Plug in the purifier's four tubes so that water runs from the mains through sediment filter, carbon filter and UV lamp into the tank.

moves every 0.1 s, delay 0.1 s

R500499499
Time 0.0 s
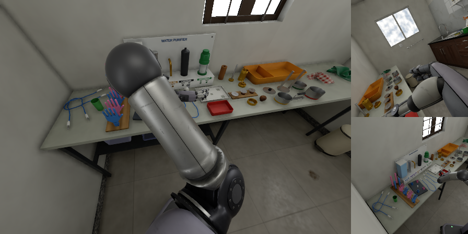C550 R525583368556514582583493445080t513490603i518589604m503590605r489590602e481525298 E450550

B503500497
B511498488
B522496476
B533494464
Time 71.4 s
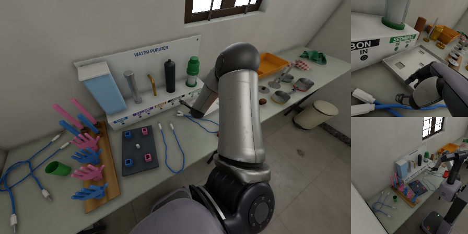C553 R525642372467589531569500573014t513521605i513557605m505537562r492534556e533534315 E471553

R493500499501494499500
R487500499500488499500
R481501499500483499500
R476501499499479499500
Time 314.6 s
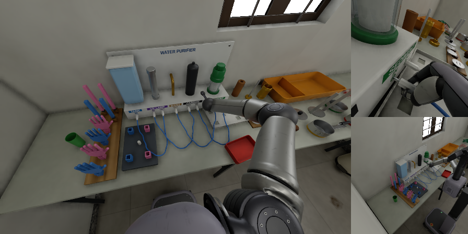C553 R561647383490588546598500520000t510535602i515540603m506538553r492537547e574569304 E489553

R495497511
R495497513t512539468i510463464m500500501
R495497514t512539469m500499501
R494497516
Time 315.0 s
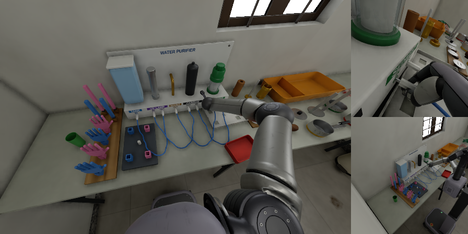C553 R560648385491588546598500519000t508536601i515539603m505539552r492537547e572570306 E489553

R494497518
R493497519
R494497518
R495496513
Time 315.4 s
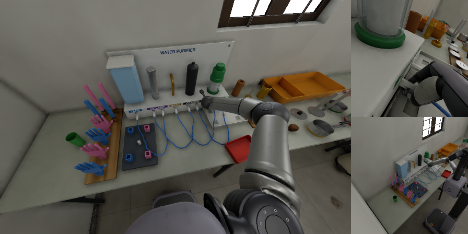C553 R560648387491588546598500519000t508536601i515539603m505539551r492537547e570571307 E489553

R495496514
hold
hold
R496496509501499500500
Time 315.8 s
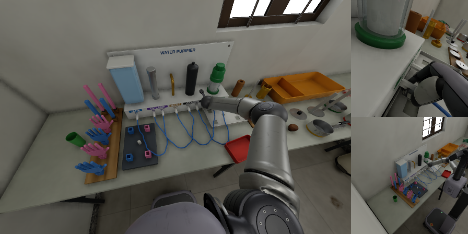C553 R560648388491588546598500519000t508536601i515539603m505539551r492537547e570571308 E489553

R497496505502499500500
R499496500
R499496496502499501500
R499496496
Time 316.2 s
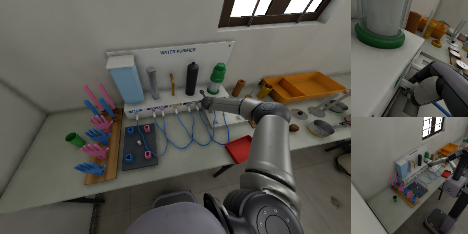C553 R560648386491588547598500519000t508536601i515539603m506539551r492537547e571570306 E489553

R499496496
R499496497501500500500
hold
R499496497
hold
Rt510535474i508466470m500500502
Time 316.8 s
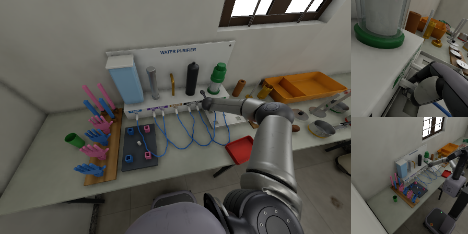C554 R560648385490587548598501519000t509536601i515539603m506538551r492537547e573570304 E489553

R499497498t506515493i503485491m500499504r500498503
Rt504485503i499513502m500497507r500497506
R499498499t504474503i498530503m500499507r500498506
R500496498t504471502i498534501m500499506r500499506
R501494496t501480501m500500504r500500506
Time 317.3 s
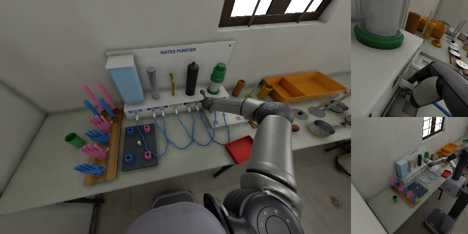C553 R560647386490587548598500519004t512526604i514550605m506536557r492534551e573570305 E489553

R502486491t500493500i499508500m499500505r500500506
R503476485i500499501e519491487
R503468478t500502500i500496501r500500501
R502465471t500501500r500500498
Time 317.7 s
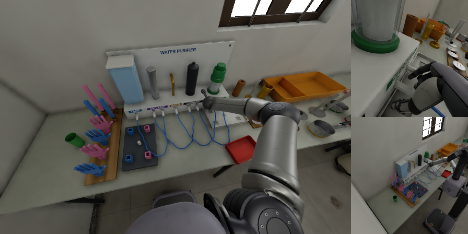C554 R561643383490587548598500519034t513508605i512573605m505536562r492534558e576567302 E489553

R500466464
R499467459m501500499r500500498
R498469456
R498470455
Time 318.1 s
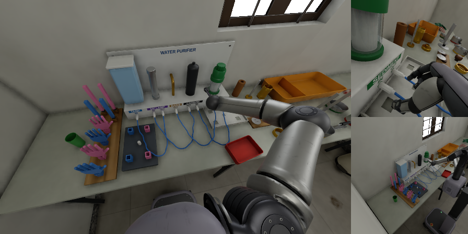C553 R561632373490587549598500520032t513508605i513570606m505537563r492534556e585563294 E489553

R497474460
R498480469
R498488481
R499494490
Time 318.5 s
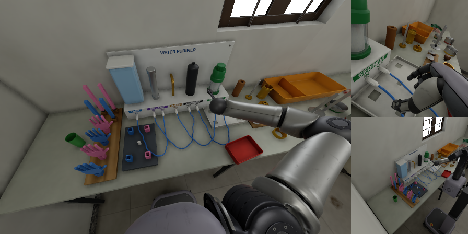C553 R561623360490587549598500520032t513509605i513570606m506537562r492534556e593562285 E489553

hold
hold
hold
hold
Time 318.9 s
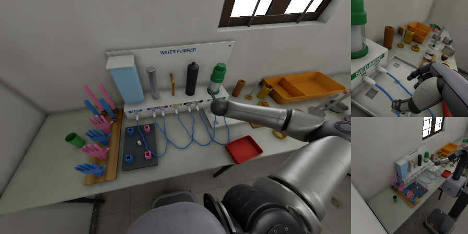C553 R561622357490587549598500519032t513509605i513570606m506537562r492534556e594563283 E489553

hold
hold
R499499500
hold
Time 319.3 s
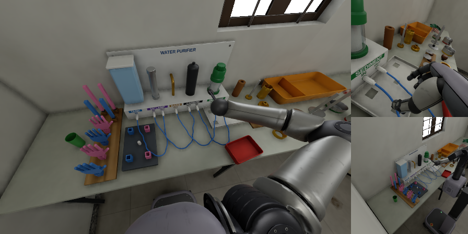C553 R561622357490587549598500519032t513509605i513570606m506537562r492534556e594563283 E489553

hold
hold
hold
hold
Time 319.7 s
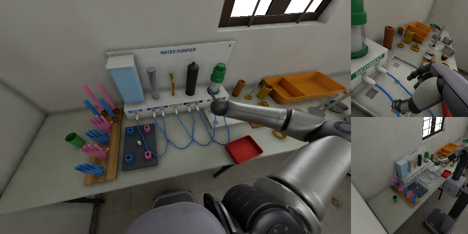C553 R561622357490587549598500519032t513509605i513570606m506537562r492534556e594563283 E489553

done
